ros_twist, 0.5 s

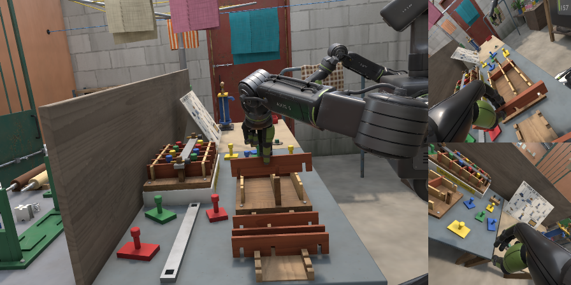R 301 -451 214, 0 0 -100, 100 0 0, 15, tips 15 32 124, 24 62 126, 6 62 126, -10 40 66, -22 39 60. L 419 190 174, 1 -5 -100, -18 98 -5, 3, tips 15 -37 124, 24 -55 126, 6 -56 125, -10 -42 56, -22 -42 51. Base. Camera 304 1047 436, 27 -93 -24, -96 -26 -9

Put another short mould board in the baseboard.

right_twist: {linear: {x: 0.001, y: -0.002, z: -0.001}, angular: {x: 0.00, y: 0.00, z: 0.00}}
right_gripper: {position: 0.015}
right_thumb: {thumb_x: 0.000, thumb_y: 0.000, thumb_z: 0.000}
right_index: {index_x: 0.000, index_y: 0.000, index_z: 0.000}
right_middle: {middle_x: 0.000, middle_y: 0.000, middle_z: 0.000}
right_ring: {ring_x: 0.000, ring_y: 0.000, ring_z: 0.000}
right_little: {little_x: 0.000, little_y: 0.000, little_z: 0.000}
left_twist: {linear: {x: 0.028, y: -0.162, z: -0.077}, angular: {x: 0.00, y: 0.00, z: 0.00}}
left_gripper: {position: 0.000}
left_thumb: {thumb_x: 0.000, thumb_y: 0.000, thumb_z: 0.000}
left_index: {index_x: 0.000, index_y: 0.000, index_z: 0.000}
left_middle: {middle_x: 0.000, middle_y: 0.000, middle_z: 0.000}
left_ring: {ring_x: 0.000, ring_y: 0.000, ring_z: 0.000}
left_little: {little_x: 0.000, little_y: 0.000, little_z: 0.000}
cmd_vel: {linear: {x: 0.000, y: 0.000}, angular: {z: 0.000}}
